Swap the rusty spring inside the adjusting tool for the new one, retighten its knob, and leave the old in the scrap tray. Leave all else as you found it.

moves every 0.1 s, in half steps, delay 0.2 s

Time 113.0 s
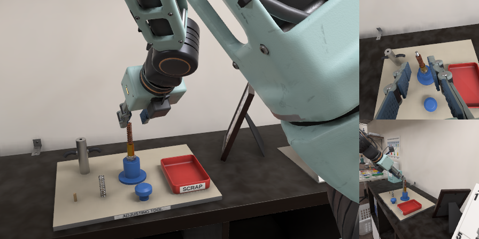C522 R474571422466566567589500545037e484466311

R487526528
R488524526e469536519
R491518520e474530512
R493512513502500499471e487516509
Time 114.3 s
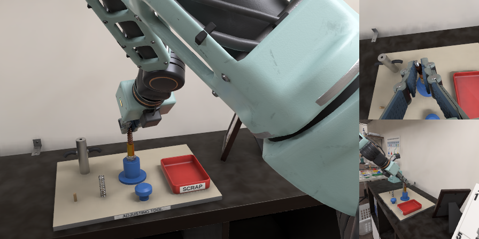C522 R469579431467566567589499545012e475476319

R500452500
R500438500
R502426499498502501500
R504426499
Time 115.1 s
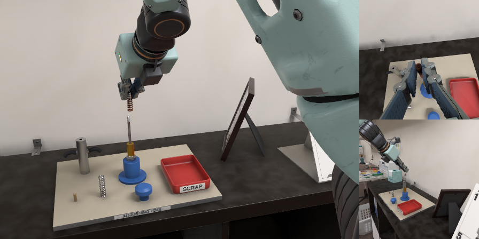C522 R472557430467566567590500544012e494459313

R589530497502508500500
R596536497502508500500
R585550498500508500500
R568566498499508498500
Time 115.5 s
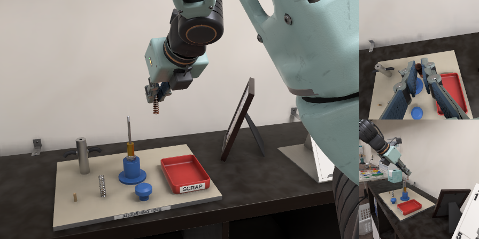C522 R488561430470566569592500540012e495459314

R543584500
R516592500
R506594499
R502588500
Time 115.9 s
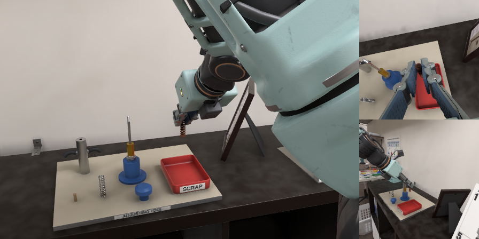C522 R501577430473567570593500536012e487468325

R500576500502500500500
R498558500
R499540498
R500526500
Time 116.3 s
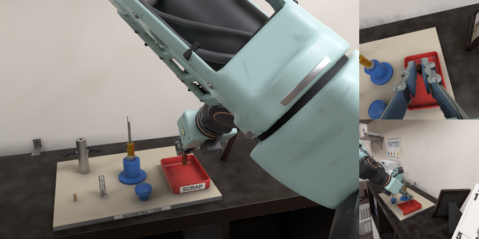C522 R501595430473566570593500536012e477485336

R500518500
R500514500
R500508500
hold
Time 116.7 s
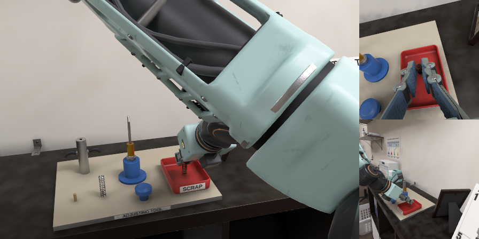C522 R501601430473566570593500536012e474491339

hold
R500500500500500500525
hold
hold
hold
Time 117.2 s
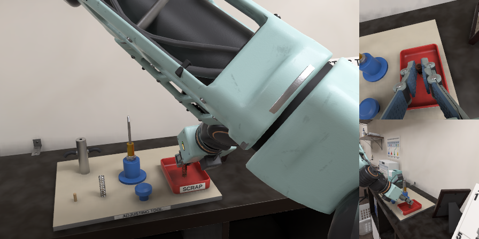C522 R501601430473566570593500536012e474492339

hold
hold
R500498498
R502492490
R507482481
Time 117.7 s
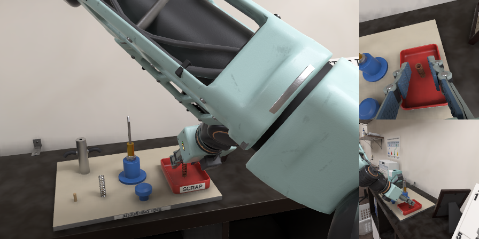C522 R501601430473566570593500536037e474492339

R512470468
R514462458
R507462456
R495470460498498500500
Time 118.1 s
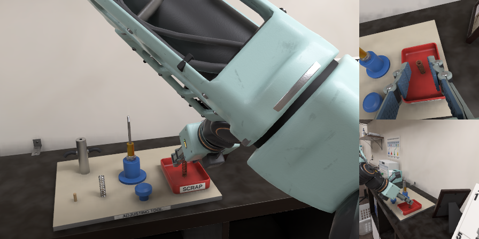C522 R502598425473566570593500536037e475488336

R471482466498494500500e497476460
R447490471500490500500
R427496470500488500500
R413498467500486500500
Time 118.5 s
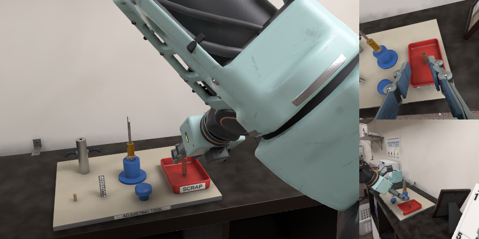C522 R501591417472566569593500538037e476480328

R408500465500484500500
R410504464500484500500
R413504466500486502500
R421506468500488502500
